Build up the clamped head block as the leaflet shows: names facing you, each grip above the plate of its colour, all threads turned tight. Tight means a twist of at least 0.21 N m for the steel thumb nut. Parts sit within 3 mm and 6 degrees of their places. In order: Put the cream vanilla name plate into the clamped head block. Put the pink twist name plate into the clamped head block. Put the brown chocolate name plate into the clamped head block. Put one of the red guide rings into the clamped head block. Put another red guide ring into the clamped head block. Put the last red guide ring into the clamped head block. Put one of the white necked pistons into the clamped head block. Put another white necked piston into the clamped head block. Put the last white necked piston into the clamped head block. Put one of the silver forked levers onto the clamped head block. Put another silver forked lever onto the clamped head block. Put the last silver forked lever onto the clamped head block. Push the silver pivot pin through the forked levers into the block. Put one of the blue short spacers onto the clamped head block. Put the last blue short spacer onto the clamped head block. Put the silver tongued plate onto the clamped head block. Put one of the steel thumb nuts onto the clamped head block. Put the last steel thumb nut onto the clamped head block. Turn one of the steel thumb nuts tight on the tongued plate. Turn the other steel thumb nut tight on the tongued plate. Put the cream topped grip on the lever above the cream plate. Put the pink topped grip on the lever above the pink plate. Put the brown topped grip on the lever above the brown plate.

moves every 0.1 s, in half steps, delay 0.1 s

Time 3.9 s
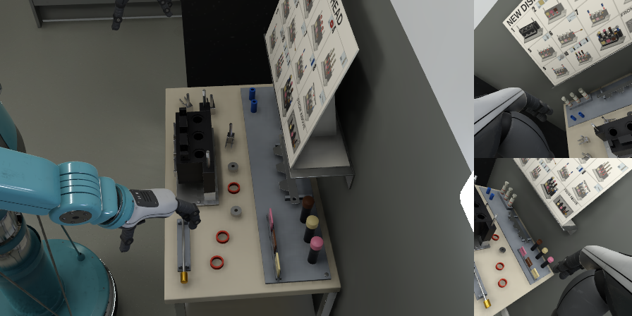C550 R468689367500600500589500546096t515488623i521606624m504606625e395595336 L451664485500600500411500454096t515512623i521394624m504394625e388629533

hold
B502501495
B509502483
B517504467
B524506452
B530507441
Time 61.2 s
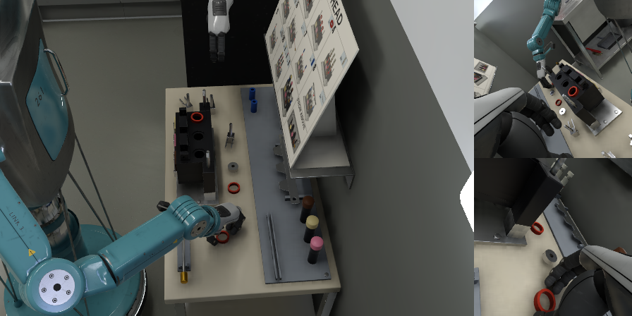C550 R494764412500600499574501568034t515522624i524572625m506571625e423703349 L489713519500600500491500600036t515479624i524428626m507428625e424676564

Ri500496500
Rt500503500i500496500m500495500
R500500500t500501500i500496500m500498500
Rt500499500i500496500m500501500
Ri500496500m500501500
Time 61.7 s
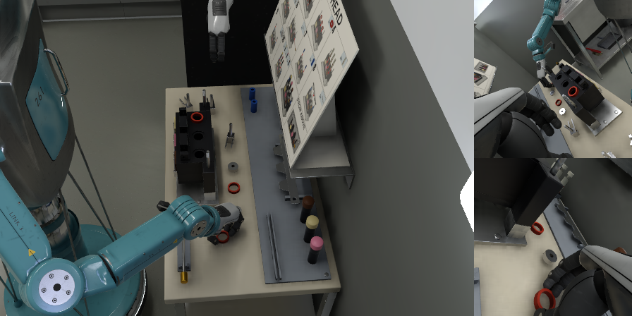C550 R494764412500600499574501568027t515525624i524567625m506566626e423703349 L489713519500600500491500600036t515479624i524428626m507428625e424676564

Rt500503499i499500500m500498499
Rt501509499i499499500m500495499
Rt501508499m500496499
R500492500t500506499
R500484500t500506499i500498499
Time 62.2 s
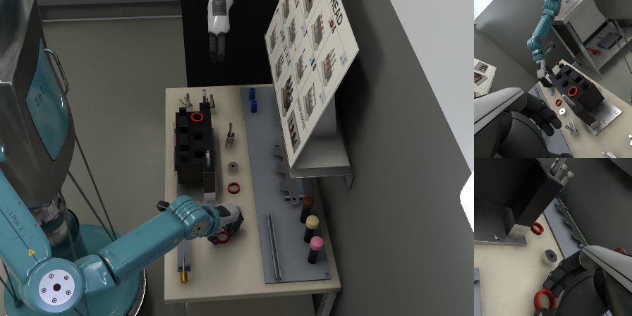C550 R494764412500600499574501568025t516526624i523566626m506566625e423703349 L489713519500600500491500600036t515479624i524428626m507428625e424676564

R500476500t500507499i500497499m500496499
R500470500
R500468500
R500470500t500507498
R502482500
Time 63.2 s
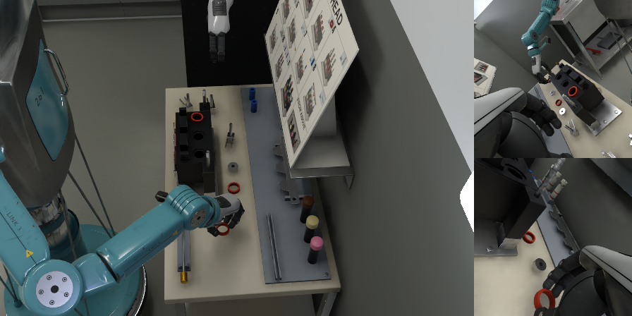C550 R494755412500600499574501568025t516526624i524566625m506566625e424701347 L489713519500600500491500600036t515479624i524428626m507428625e424676564

R512466536500484500500i499496499
R522446556500476498500
R528432569498470498500
R529426575498466498500
R524426579498466498500
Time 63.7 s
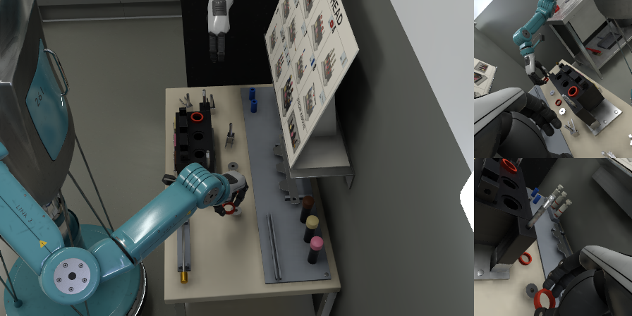C550 R498745422501600499561500579025t516526624i524566625m506566625e433698353 L489713519500600500491500600036t515479624i524428626m507428625e424676564

R509432584499464496500
R490442588499462496500
R466460588501462496500t500509498
R446474587501462496500
R430488582501462496500t500510498
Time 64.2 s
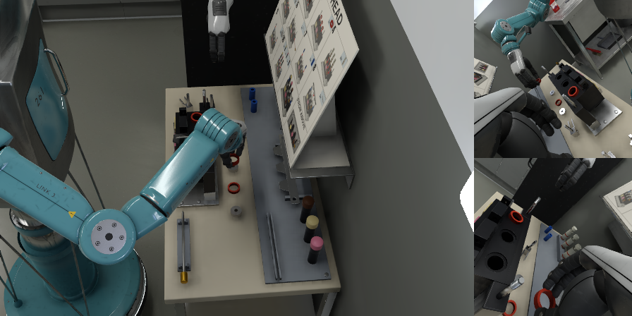C550 R498729445505600499531500595025t516526624i524566625m506566625e446693368 L489713519500600500491500600036t515479624i524428626m507428625e424676564

R425498577501466496500
R428508570500470498500
R438514559500474498500
R462522535500484500500
R486524512
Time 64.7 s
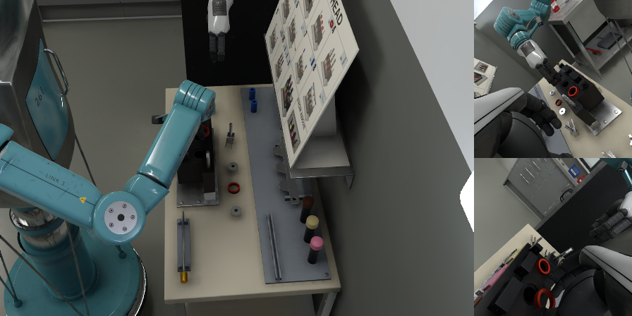C550 R481728463508600500503499600024t515526624i524566625m506566625e447695378 L489713519500600500491500600036t515479624i524428626m507428625e424676564

R500516500
hold
hold
R500500500
R500502500
R502506500500500498500
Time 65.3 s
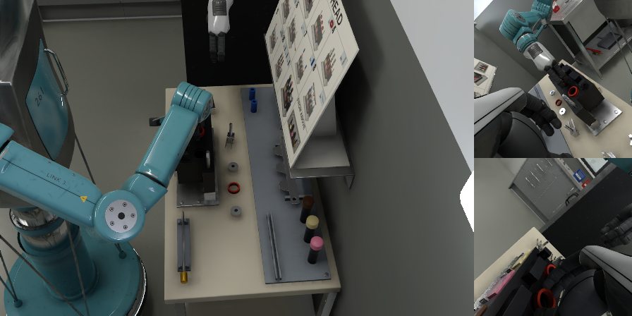C550 R478732466508600501499499600024t515526624i524566625m506566625e446697379 L489713519500600500491500600036t515479624i524428626m507428625e424676564

R502510500
R500510500
R500508498498500500500
R498506498
R496502499
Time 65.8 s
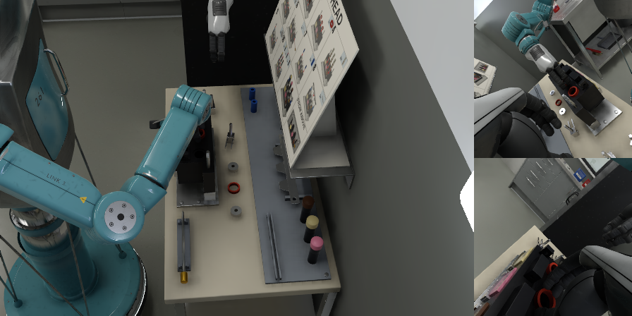C550 R478734466509600501499499600024t515526624i524566625m506566625e446698379 L489713519500600500491500600036t515479624i524428626m507428625e424676564

R500502500498500510500
R504504501499500518500
hold
R502502500499500504500
hold
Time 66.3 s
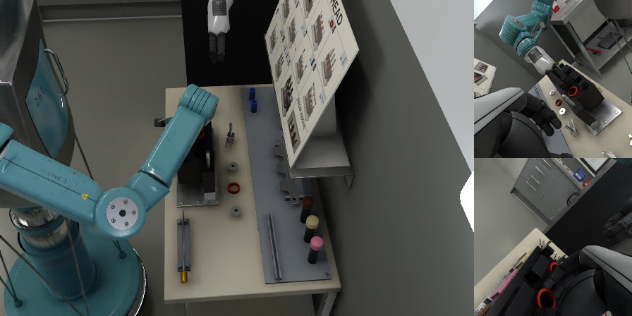C550 R478734466501600500499500600024t516526624i524566625m506566625e446697381 L489713519500600500491500600036t515479624i524428626m507428625e424676564

hold
Rt500505499i500498500m500497499
Rt500501500i500501500m500499500
Rt500499500m500501500
Rt500498500i500502500m500502500
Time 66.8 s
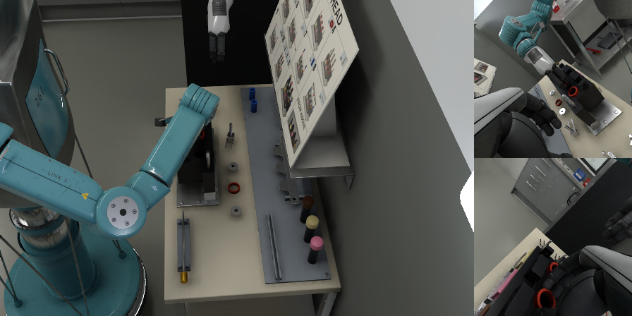C550 R478734466500600500499500600026t516526624i524567625m506566625e447697381 L489713519500600500491500600036t515479624i524428626m507428625e424676564

Rt500497500i500502500m500503500
Rt500497500i500503500m500503500
Rt500496500i500504500m500504500
Rt500496500i500504500m500504500
Rt500496500i500504500
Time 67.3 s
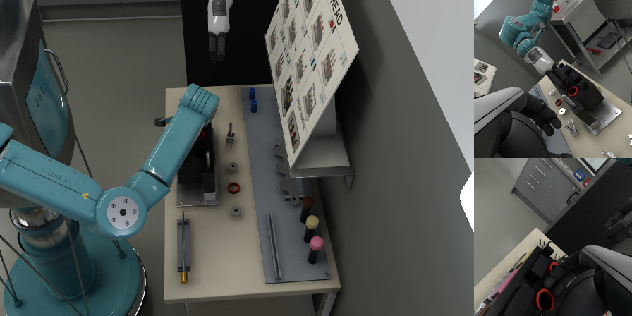C550 R478734466501600500499500600031t516523624i524569625m506570625e447697381 L489713519500600500491500600036t515479624i524428626m507428625e424676564

hold
R500490500
R502470498t500498500
R519460485t500501500i500499500
R546468463
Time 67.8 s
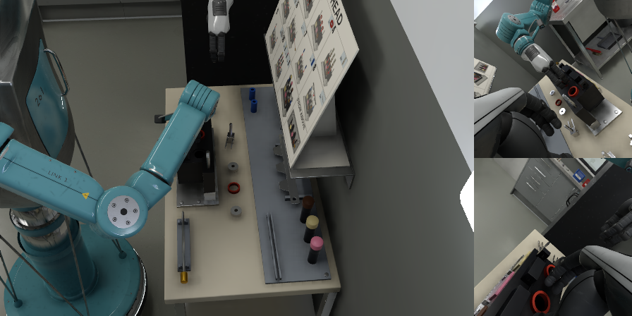C550 R479730466501600500499500600038t515519624i524573625m506572625e447696381 L489713519500600500491500600036t515479624i524428626m507428625e424676564

R567488446
R574506441
R563534449
R544564464
R528586476
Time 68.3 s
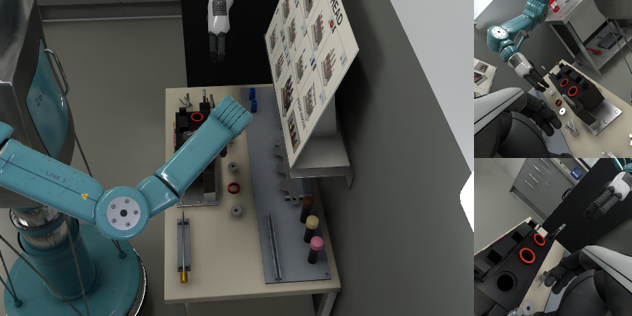C550 R495733453500600500499500600036t516521624i524572625m506572625e449691378 L489713519500600500491500600036t515479624i524428626m507428625e424676564

R523592481
R521584483
R516568486
R512544490
R505518497
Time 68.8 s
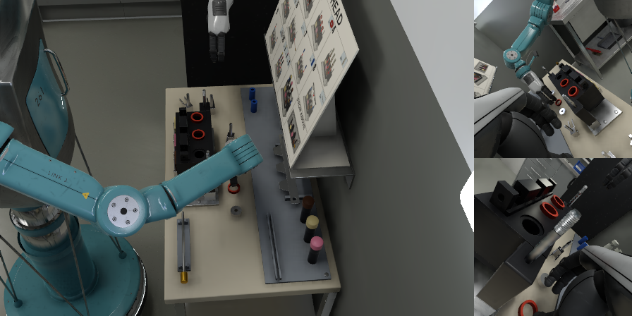C550 R501754448500600500499500600036t516521624i524572625m506572625e447697383 L489713519500600500491500600036t515479624i524428626m507428625e424676564

hold
R500500500
hold
hold
R498514500t500497500i500503500m500503500
R498528500500500502500
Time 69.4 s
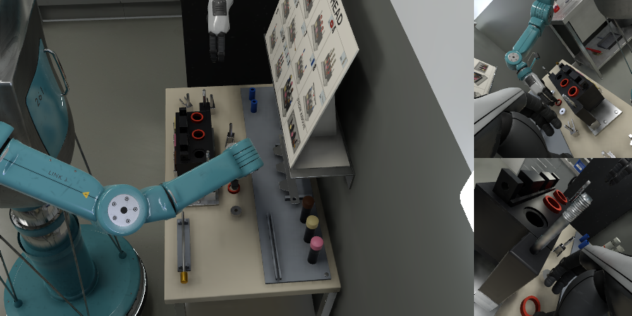C550 R501755448501600500499500600036t516521624i524572625m506572625e447697384 L489713519500600500491500600036t515479624i524428626m507428625e424676564

R498532502
R500528502
R500528500
R500526500
hold
